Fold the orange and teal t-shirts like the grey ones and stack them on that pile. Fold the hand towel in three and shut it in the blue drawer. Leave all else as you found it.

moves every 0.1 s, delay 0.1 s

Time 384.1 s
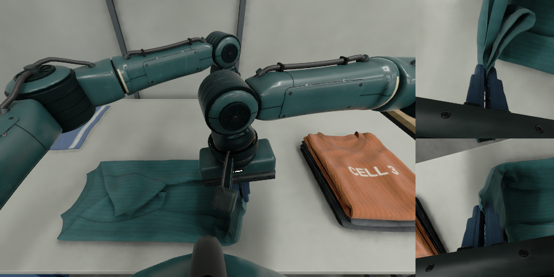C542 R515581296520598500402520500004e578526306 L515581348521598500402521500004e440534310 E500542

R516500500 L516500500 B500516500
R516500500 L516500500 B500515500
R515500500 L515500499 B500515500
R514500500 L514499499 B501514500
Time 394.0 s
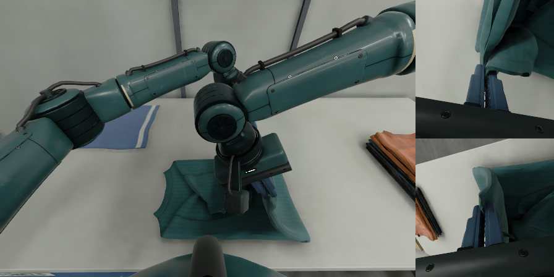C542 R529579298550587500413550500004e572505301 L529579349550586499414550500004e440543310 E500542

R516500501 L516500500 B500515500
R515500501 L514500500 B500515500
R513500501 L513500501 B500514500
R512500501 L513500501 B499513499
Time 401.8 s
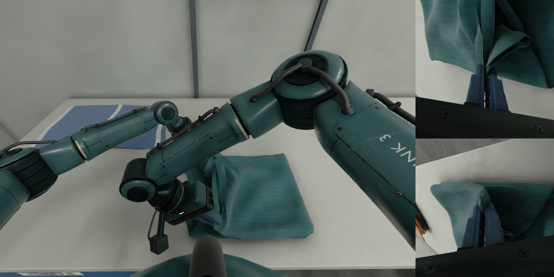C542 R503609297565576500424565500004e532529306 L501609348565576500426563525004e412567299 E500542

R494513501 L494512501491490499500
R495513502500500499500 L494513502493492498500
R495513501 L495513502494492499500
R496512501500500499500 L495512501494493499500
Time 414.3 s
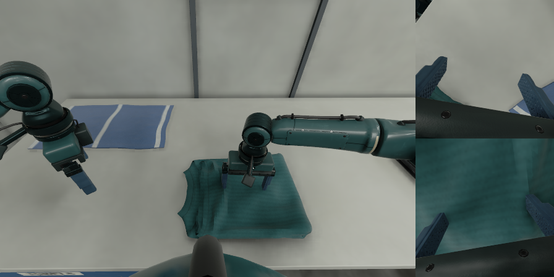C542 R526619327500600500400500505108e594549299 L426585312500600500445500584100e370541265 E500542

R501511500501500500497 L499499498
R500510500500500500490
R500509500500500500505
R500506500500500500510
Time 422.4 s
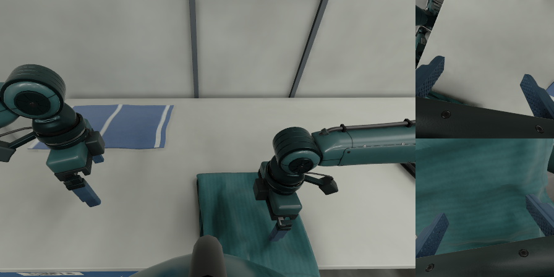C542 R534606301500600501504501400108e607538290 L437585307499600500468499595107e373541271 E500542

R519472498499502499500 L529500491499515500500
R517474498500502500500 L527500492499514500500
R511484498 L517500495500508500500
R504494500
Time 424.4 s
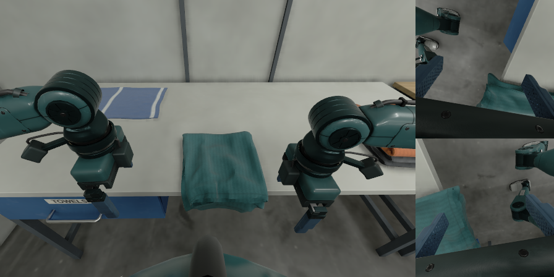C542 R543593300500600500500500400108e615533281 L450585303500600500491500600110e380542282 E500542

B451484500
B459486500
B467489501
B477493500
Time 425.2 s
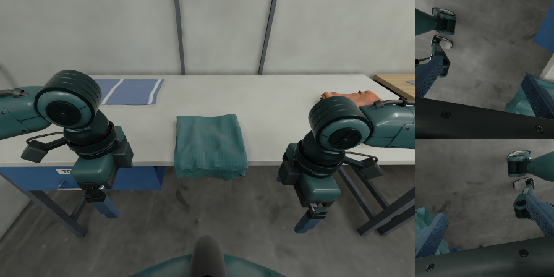C542 R543593300500600500500500400108e615533281 L450585303499600500491500600110e380542282 E500542

hold
R500500499
hold
hold
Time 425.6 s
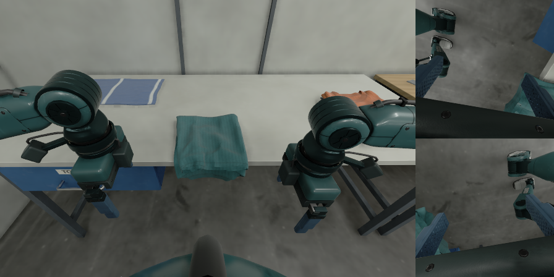C542 R543593300500600500500500400108e615533281 L450585303500600500491500600110e380542282 E500542

R500513507506500500500 L501514507507500500500
R500527514513500500500 L501528514513501500500
R500533517516500500500 L502534516515501500500
R499531518516500501500 L502533516516501500500
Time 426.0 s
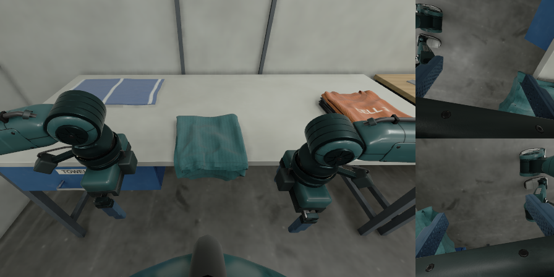C542 R543600304500599512500512401108e615536281 L450593306499599512492488599110e380545281 E500542

R499529518516500501500 L503531517516501500500
R499526517516500500500 L503529517516500500500
R498525517516500500500 L504527516516500501500
R498524518516500501500 L504526516516501501500
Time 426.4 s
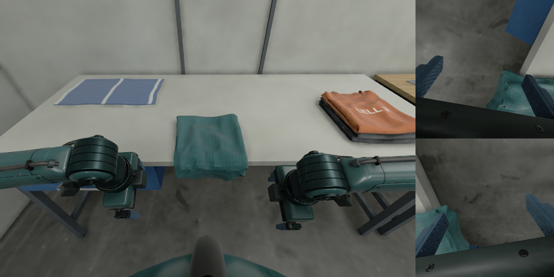C542 R543612312500594535500535406108e615543281 L451606314498594535492465593110e380552279 E500542

R498522518516500501500 L505524516516501500500
R497520517516500500500e492517505 L505522516516500500500
R497519516516500500500 L505521516516500500500
R497518516516500500500 L506520515516501500500
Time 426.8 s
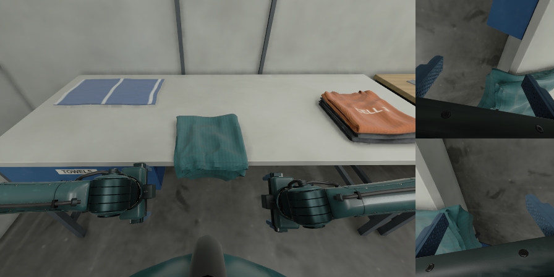C542 R542622319500583556500556417108e613551282 L453617320497583556493444583110e382560279 E500542

R497517515516500500500 L506518513517501500500
R496515514516500500500 L507516513517501500500e510517501
R496513514516500501500 L507515512516500500500
R495513513516500501500 L508514512516500500500
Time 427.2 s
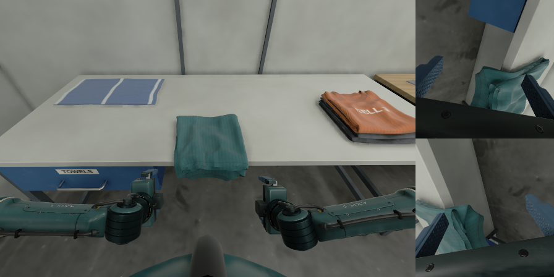C542 R540629325499568574501574432108e609560283 L456625326497567574495426567110e385568278 E500542

R495512512516500500500 L508513510516501501500
R494510510516500500500 L508512509516501501500
R495509509516500500500e485519503 L509511508516501500500
R495509509516500500500 L509511507515501500500
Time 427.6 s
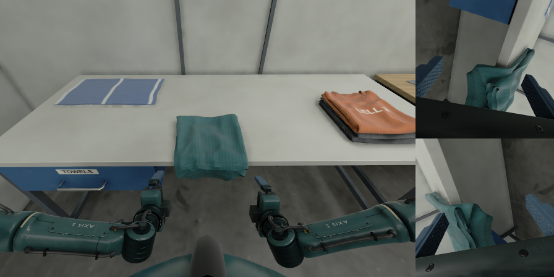C542 R538634330499548588500588452108e604570283 L459631331497548588496412548110e391577278 E500542

R494508508516500500500 L510510506515500500500
R493507506515501500500 L511509505516500501500
R493507505515501500500 L511508504516501501500
R493507504516500500500 L511508503516501500500e521516501
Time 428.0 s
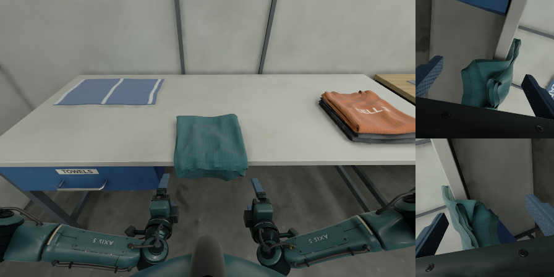C542 R535637333499527596500596473108e597578284 L463635334497526596498403526110e398585278 E500542

R492507502516500500500 L511509501515500500500e523516501
R491506500515500500500 L512508499515500500500
R491506500515500500500 L512508498515501501500
R492506499515500500500e480523489 L512508498516501501500
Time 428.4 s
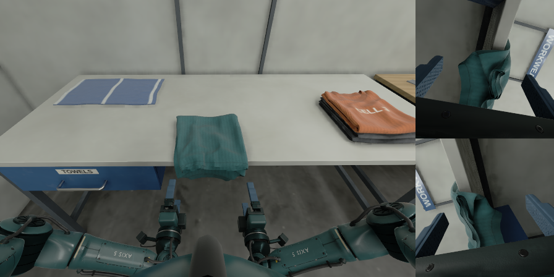C542 R532640334499503600500600497108e589587283 L468639334497503600498400503110e408592278 E500542

R491506497515500500500e479523486 L513508496516501500500
R491507495516500500500e477523485 L514508494515500500500
R490507495516500500500e475523484 L514508493515500500500
R491506495514500500500e475519486 L513508493514500500500
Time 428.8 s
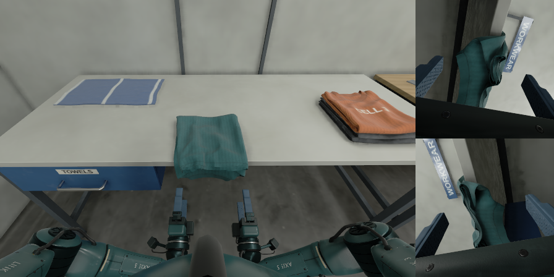C542 R528643333499479598500598521108e579597277 L473642332498480598500402480110e420600275 E500542

R494503496508500500500 L509505496509500501500
R498501498
R500501500500500500500 L500500500500500500500
hold
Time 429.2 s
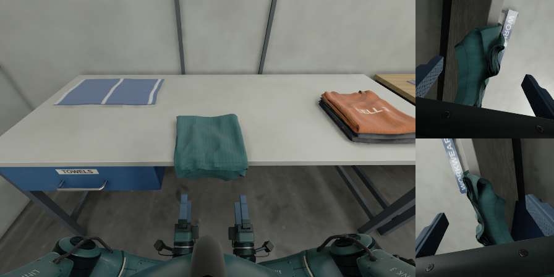C542 R525644331499469595500595531108e572602274 L476644331499469595501405469110e430604273 E500542

hold
R499498512505500500500 L500501512505500500500
R498497524510500500500 L501502524510500500500
R498497529511500500500 L502502529511500500500
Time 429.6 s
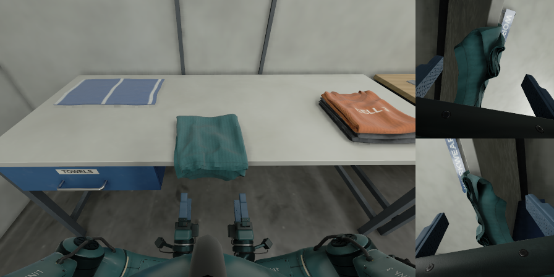C542 R525644335499464593500593536108e570602274 L476644335498464593500407464110e432604273 E500542

R499495527508500500500 L501499528508500500500
R499493527504500501500 L500496528504500500500
R499493525502500501500 L500496526
R500495521501501500500 L501497522501500500500
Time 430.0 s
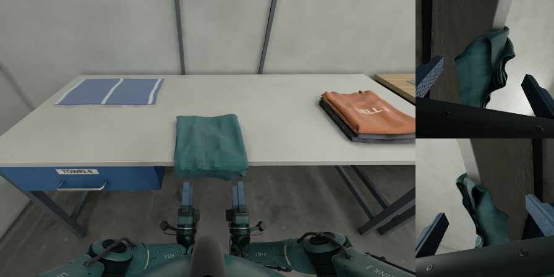C542 R524641347498454589499589546108e560603275 L476644346499454589500411454110e447605272 E500542

R500495518501501500500 L501496519
R500494512 L501494511
R500494505 L499492504
R500493501 L498491501
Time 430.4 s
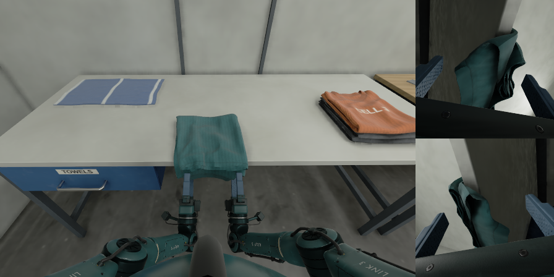C542 R524639353499453588499588547108e555602277 L476642353498453588500412453110e455604272 E500542

R500491501499500500500 L499488500499500501500
R500489501 L500485501
R500490504497500499500 L499486503498500500500
R500492506495499499500 L500489506496500500500
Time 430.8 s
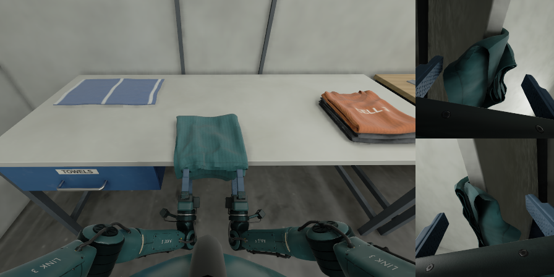C542 R524635354499455589499589545108e561600279 L476636353499455589501411455110e442601278 E500542

R500492508495499500500 L499490508495500500500
R500493508495500500500 L499491508494500500500e484489512
R500495506496500500500 L500494505
L501497502
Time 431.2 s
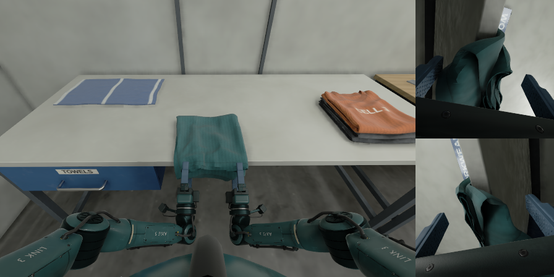C542 R524632357499462592500592538108e568597283 L476632357498462592501407462110e433597282 E500542

hold
hold
hold
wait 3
R500496501498500500492e505494505 L499496501497500500490
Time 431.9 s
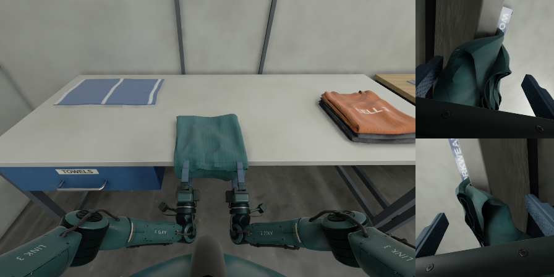C542 R524632357499463593500593537108e569596283 L476632357498462592501408462110e433597283 E500542

R500492500496500500480 L499493500496500500478
R500491496495500500500 L499492496496500500500
R501494492495500500483 L500494491495500500476
R500493491494500500500 L500493491493500500500
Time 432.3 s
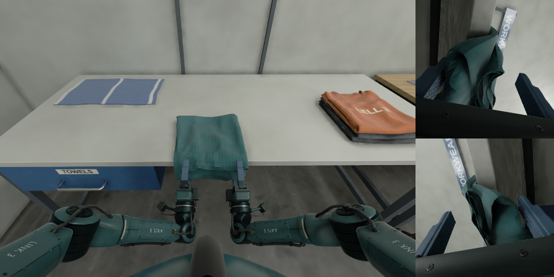C542 R524629356499468595499595532084e573593285 L476629356498467595500405467087e428595284 E500542

R500492493492500500477 L500492493491500500474
R500492497489500500500 L499492497489500500500
R500493500487500500468 L499493500487500500468
R500494502485500500500 L499494503485500500500
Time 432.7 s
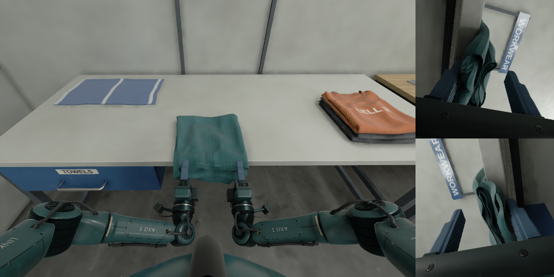C542 R525626354499482598500598518054e580589285 L476626353498482598500402482054e420592285 E500542

R500495503484499500500 L500495504484500501500
R499497502489499500500 L500497503490500500500
hold
R500500500
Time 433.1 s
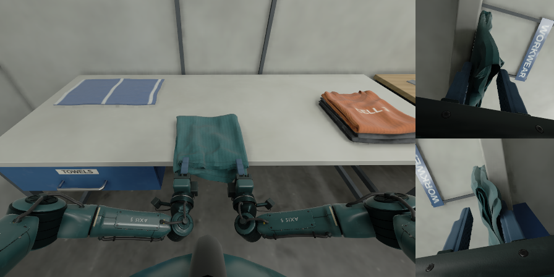C542 R524624355498500600500600500035e587584286 L476624354499500600500400500036e414587287 E500542

L500500500500500500500
hold
R500500501 L500500499500500500503
R500500503 L501499495
R500500505 L502498490
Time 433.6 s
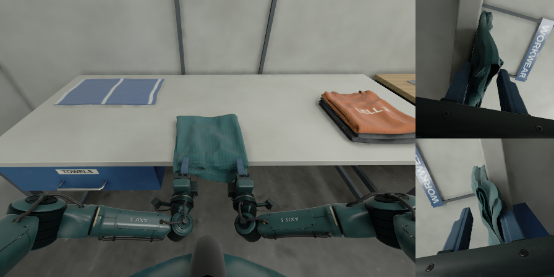C542 R524624355499500600500600500035e587584286 L476624354499500600500400500039e414587287 E500542

R500500506e497497504 L502498488
R500500506500500500492 L502498488500500500503
R500502504 L501498487e499500500
R500504501500500500485 L501498487
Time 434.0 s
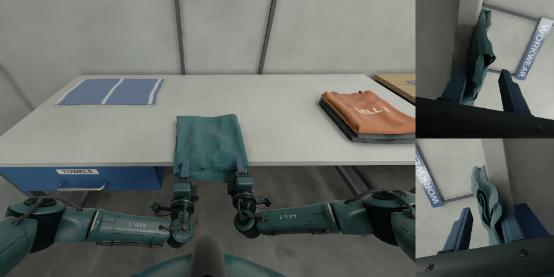C542 R524624357498500600500600500033e586583288 L477623349499500600500400500042e413588285 E500542

R500505500 L501498488
R500504500 L501499489
R500503500 L500499493
L500500497500500500503
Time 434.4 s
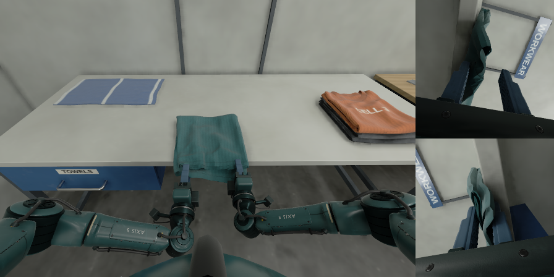C542 R524626357499500600500600500018e586584287 L478622344499500600500400500042e412588285 E500542

hold
R500500500500500500494
hold
hold
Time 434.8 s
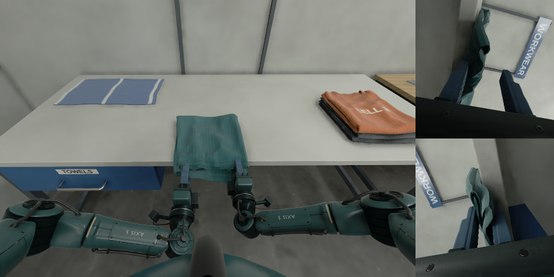C542 R524626357498500600500600500013e585584287 L477622343499500600500400500045e412589285 E500542

hold
R500500500500500500496
hold
hold
